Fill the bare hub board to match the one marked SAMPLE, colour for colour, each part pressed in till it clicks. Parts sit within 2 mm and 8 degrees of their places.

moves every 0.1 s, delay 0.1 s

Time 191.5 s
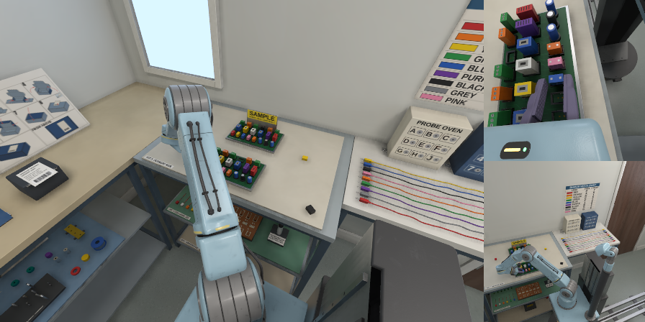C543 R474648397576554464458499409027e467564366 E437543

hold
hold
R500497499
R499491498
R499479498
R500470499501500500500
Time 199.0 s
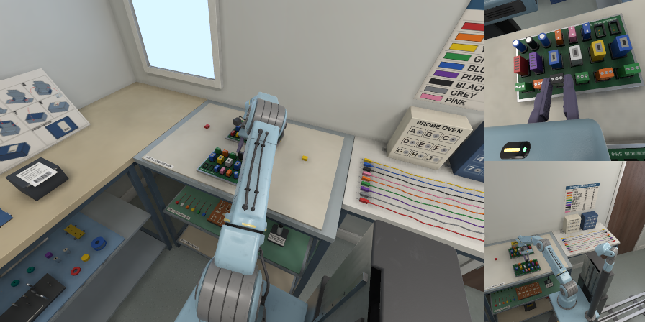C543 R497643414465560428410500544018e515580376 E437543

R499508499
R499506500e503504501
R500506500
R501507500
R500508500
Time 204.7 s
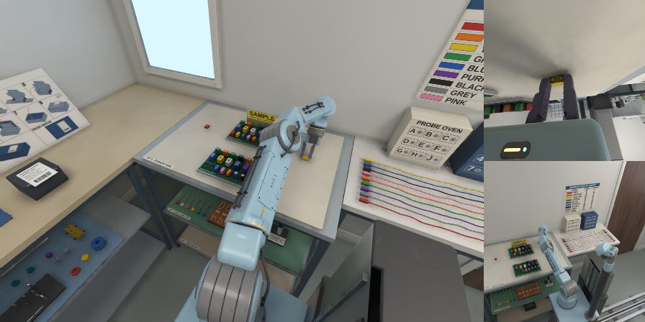C543 R569653418482588456592500462021e527598378 E437543

hold
hold
hold
R500488500
R499477500500499500500
R494477499501493502500
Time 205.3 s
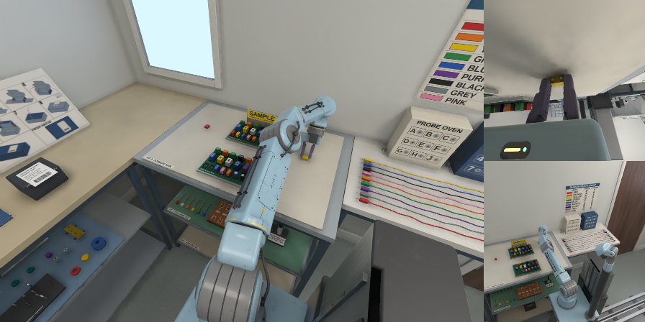C543 R569651418482588456592500462020e527597378 E437543

R487485498502484504500
R476489496503471506500
R467490494503460508500
R461490493501453510500e457459492
R460491493499449512500
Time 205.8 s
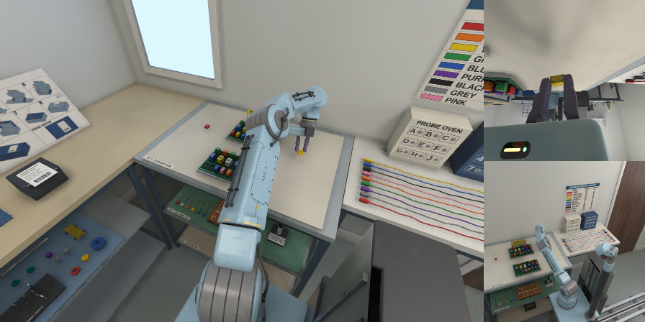C543 R560643417492589455600510501020e514583377 E437543

R459491492497449513500
R458492492494450513500
R459493493492451512500
R460494493490451513500
R459495492487452513500
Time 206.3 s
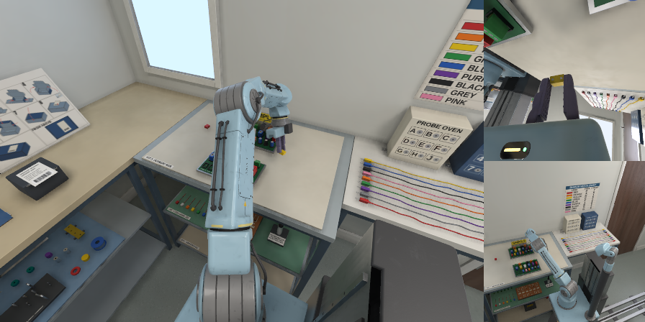C543 R538638412516586452553534578020e495565370 E437543

R458496492485451513500
R458497492482452513500
R460497492480454513500
R458498493478454513500
R459499493477456513500e482495494
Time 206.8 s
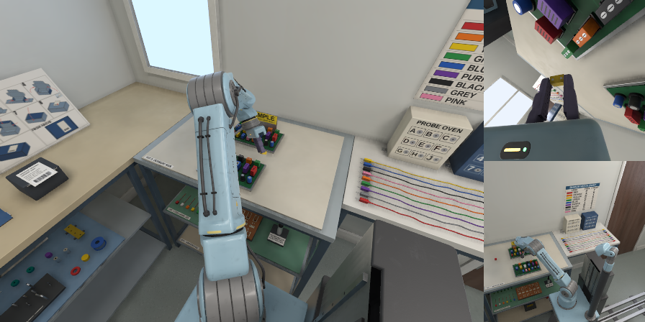C543 R516636408539578451467561572020e481557363 E437543

R460501492474457513500
R461501492472459512500
R458502491470460512500
R458502492468460512500
R460503492466463511500
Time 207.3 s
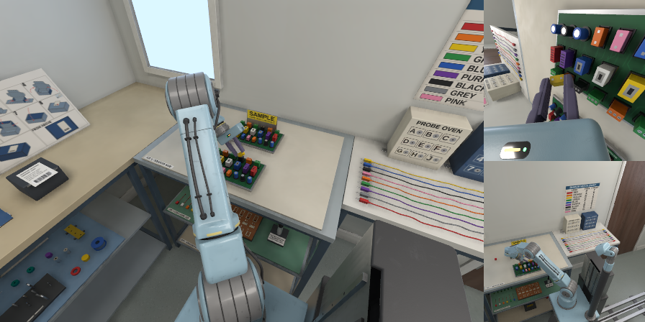C543 R494637404559566454423563490020e470557361 E437543

R460505492465464510500
R461505492464466510500
R464506492465470509500
R473508495473478506500
R484510497483487503500
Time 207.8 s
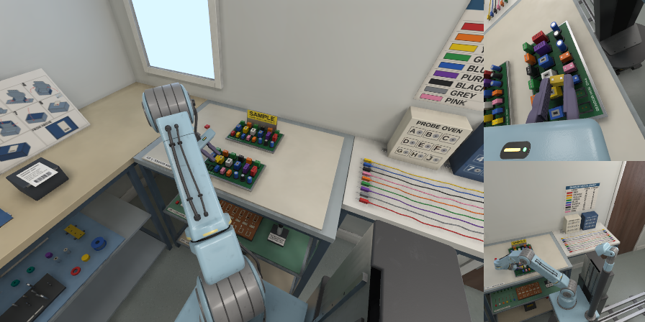C543 R473639400576551460446516417020e456563360 E437543

R493511498491494502500
R498512499
R500508500
hold
hold
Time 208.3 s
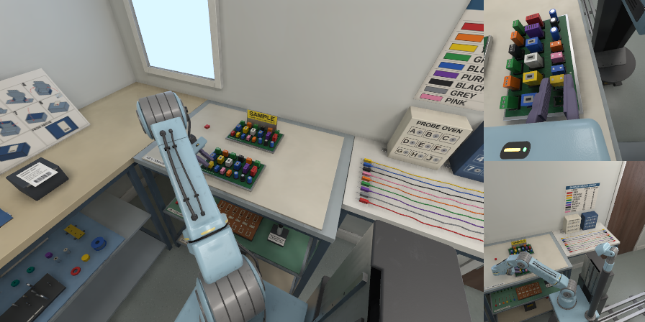C543 R469645399580547461457500410020e452568362 E437543

R500500500
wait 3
R500502501500500499500
R499503502500501499500
R499504502500501499500e502505504
R500505501
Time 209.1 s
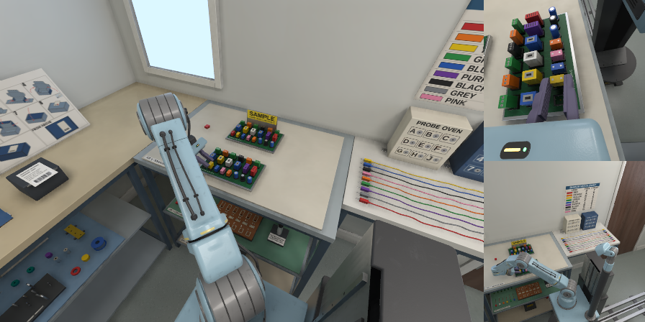C543 R468645400580546461456500410020e452569362 E437543

R500506500
R500507500
R500508500
R500509500
hold
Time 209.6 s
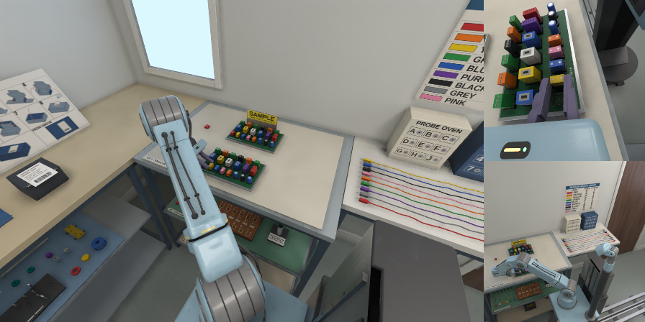C543 R468648400580545461456501410020e452571364 E437543

hold
R500505500
R500501500500500502510
R500501500500500502506
R501499500
hold
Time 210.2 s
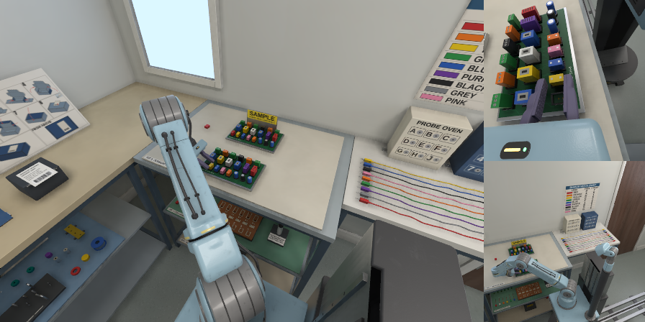C543 R468648400580546461455501411027e452571364 E437543

hold
hold
hold
R499497499
R499492498
R499479498
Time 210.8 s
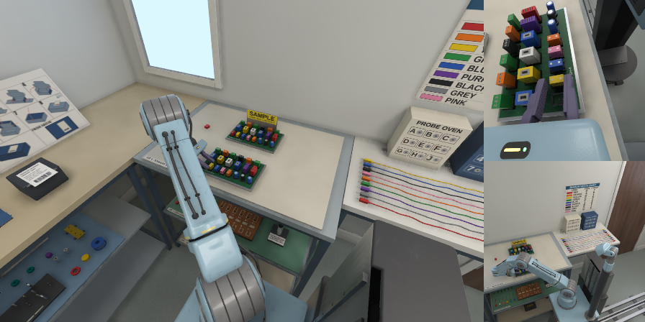C543 R468648400579546461455501411027e453571364 E437543

R499470500500500501500
R498475508503500505500
R497489520507500510503
R494498537512500519500
R491500551517500527500
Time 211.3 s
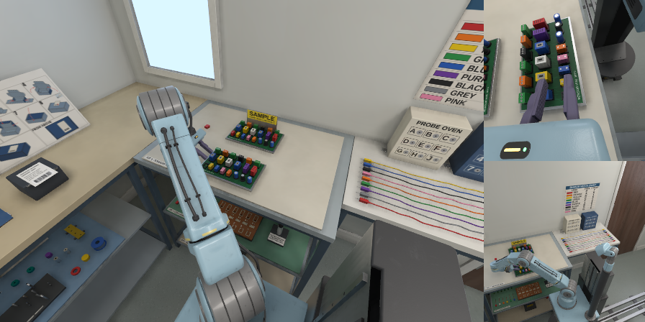C543 R467637403576554463455502411029e455564360 E437543

R491502560520501532500
R490504562520501534500e543503516
R490505564521501536500
R490505564521502537500
R489507564520502537500
